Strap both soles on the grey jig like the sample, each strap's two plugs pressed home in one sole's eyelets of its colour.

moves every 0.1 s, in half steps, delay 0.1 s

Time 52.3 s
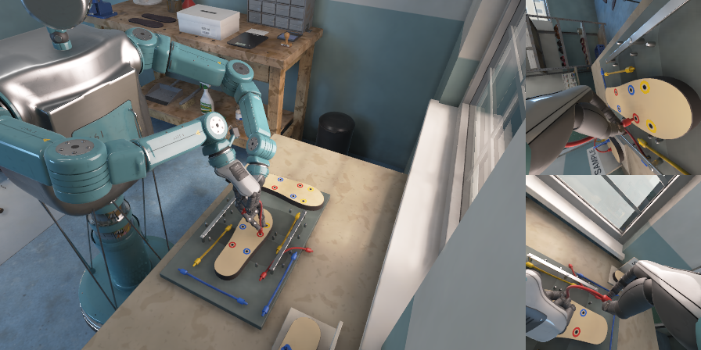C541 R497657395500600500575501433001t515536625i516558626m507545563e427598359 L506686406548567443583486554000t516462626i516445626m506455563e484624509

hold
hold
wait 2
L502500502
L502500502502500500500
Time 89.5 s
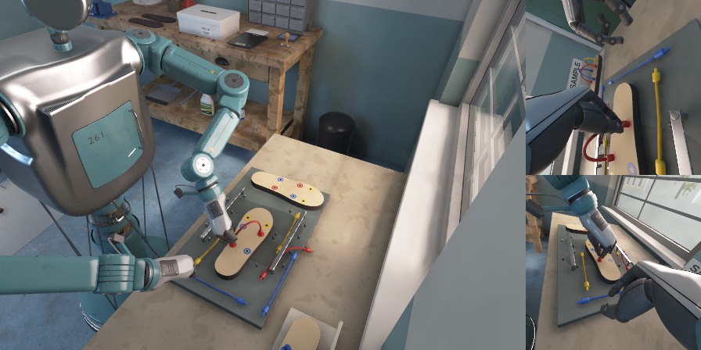C541 R458683363488593535595500531009t515530624i515564626m506544575e378609320 L487689396537592514471497596000t514459626i516446626m507456565e483619479

R535500491494516499500 L500500500t501502498i500499498m500500506
R560500484486528498500 L496492499t501511499i499491499m500500506
R580498480482538498500 L490480497t501512499i499491499m500500506
R592496478479542497500e578462528 L481462496500504498500t500511499i499492500m500500502
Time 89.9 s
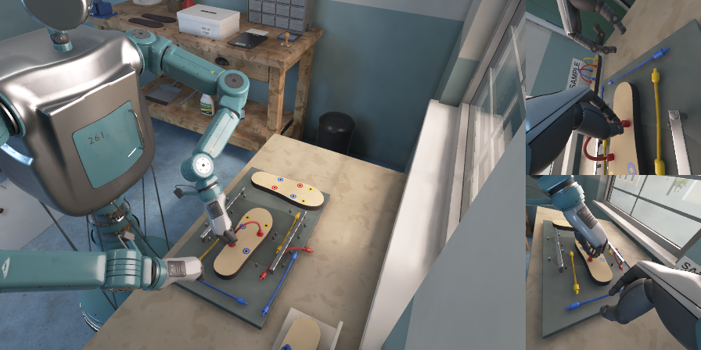C541 R467683360494595530599501517013t515527624i515567626m506544575e387604323 L486688396537592514471497596001t515464625i516441625m507456571e484619479

R596496478480542499500e575482535 L476452499501508496500t500504499i499497500m500500502
R602496475478544499500 L465458511503524490500t500501500i500499500
R608496474476548501500 L459470525502542482500
R612498474476550503500 L458484536499550478500
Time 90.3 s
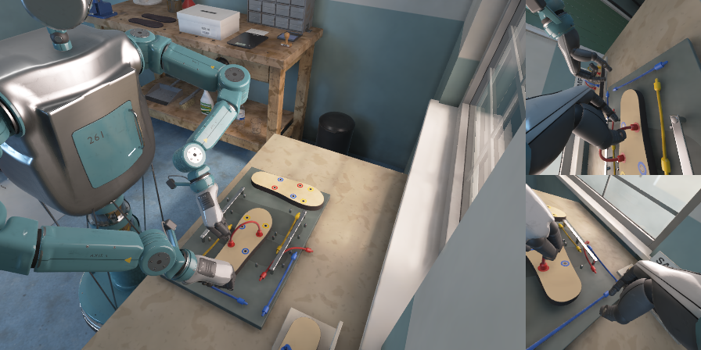C541 R485683356501598518600501491013t515527624i515567626m506544575e399602328 L481680396542590511479497598010t515471624i515436625m507456574e485614479

R608500474476548505500e598516586 L462490535499548478500t500499500e513482539
R586512479481538507500 L471494526498536484500e510484529
R561526486487528506500 L482496516499524490500
R531532492492516503500
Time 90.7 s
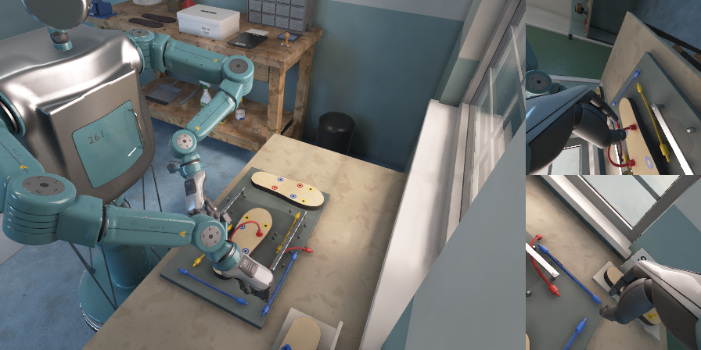C541 R507684350500600502591501458013t515527624i515567626m506544575e420608348 L474677403556582493513499599009t515470624i515436625m507456574e487611488

R512528496
R500516498 L498500500500500500500
R498508500
hold
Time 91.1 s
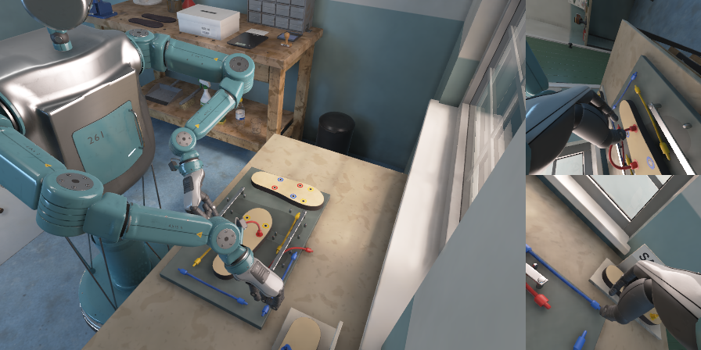C541 R510688349500600499589500454013t515527624i515567626m506544575e422611351 L473677403557581491516499599009t515470624i515436625m507456574e488611488

hold
hold
R500520500502498500500
R502538500504496498500
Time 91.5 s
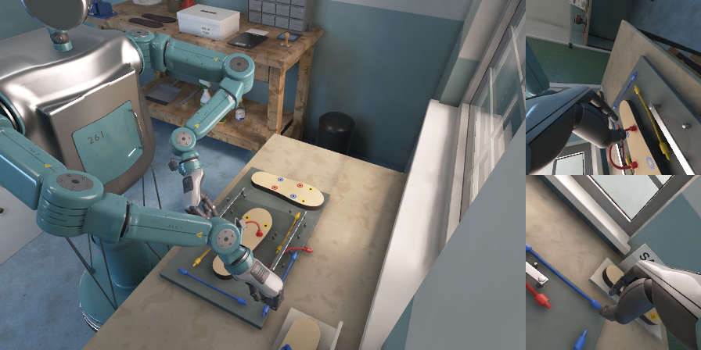C541 R510689349500600500589500454013t515527624i515567626m506544575e422612352 L473677403557582492516499599009t515470624i515436625m507456574e488611488

R502546502
R502540500
R500530502
R500520500
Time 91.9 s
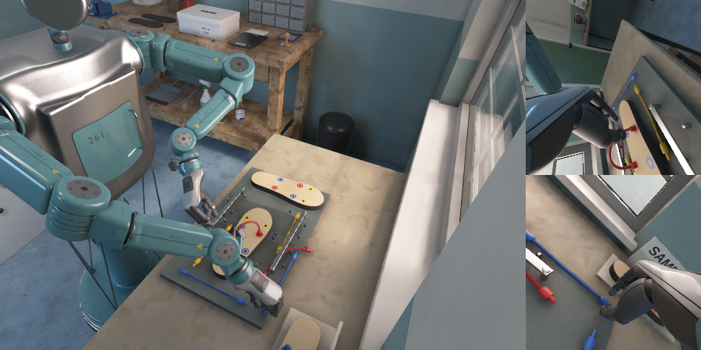C541 R510698350501600501589500455013t515527624i515567626m506544575e422618355 L473677403557582492516499599009t515470624i515436625m507456574e488611488

hold
hold
hold
R500502500t500506500i500494500
R500504500
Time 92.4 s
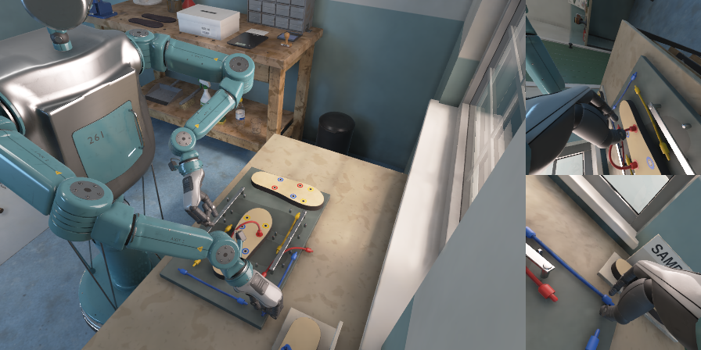C541 R510699350501600501589500455012t515527625i515566626m506544575e422619356 L473677403557582492516499599009t515470624i515436625m507456574e488611488

Rt500506500i500494500
Rt500507500i501494500
Rt500508499i501494500
Rt500509499i500494500
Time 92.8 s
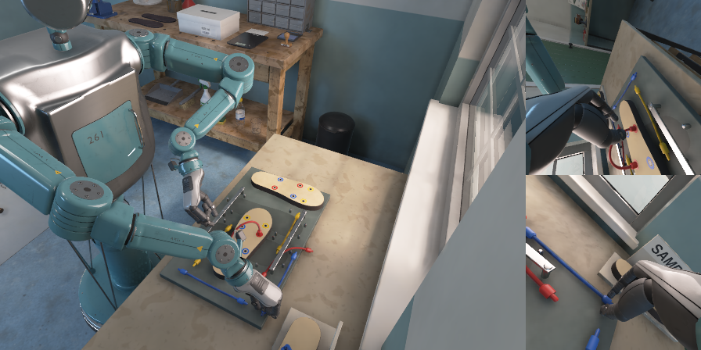C541 R510698350501600501589500455007t515529626i516558626m506544575e422619356 L473677403557582492516499599009t515470624i515436625m507456574e488611488

Rt500511499i500494500
Rt500506498i500497499
Rt501510497i501494497m500500498
R500502498t501512496i501491496m500500497
